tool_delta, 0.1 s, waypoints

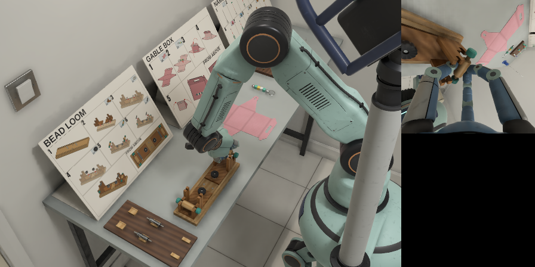R 86 981 924, 35 76 55, 40 -65 65, 12, tips 0 -29 152, 6 2 146, -6 2 145. Base. Camera 1070, 0 71 71, 100 0 0

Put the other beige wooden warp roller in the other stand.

R499496503500504498488t500507498i495496497m505496497 B500500500
